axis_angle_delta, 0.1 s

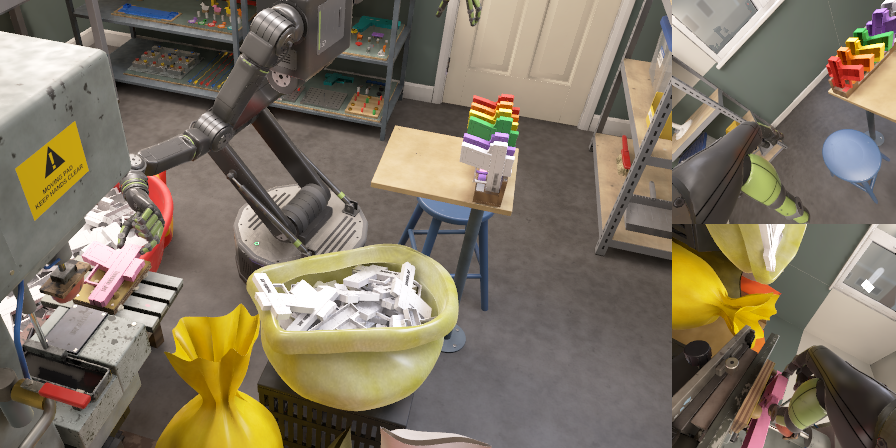R 60 -831 49, 21 -95 -24, 98 22 0, 24, tips 15 20 124, 16 73 125, 6 44 69, -10 40 61, -21 40 55. L 364 339 262, 0 0 -100, -100 0 0, 96, tips 15 12 123, 21 -106 124, 4 -106 125, -13 -107 122, -28 -104 102. Base. Camera 899 -1493 975, -34 68 -65, 88 48 4

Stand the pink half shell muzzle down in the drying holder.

right position: -0.1 0.5 2.3; gripper: 0.9; thumb: 0.2 2.5 -0.6; index: 0.2 -2.4 -0.7; middle: 0.0 0.0 -0.3; ring: 0.0 0.0 -0.2; little: 0.0 0.0 -0.2
left position: 0.0 0.0 0.0
base: 0.0 0.0 0.0
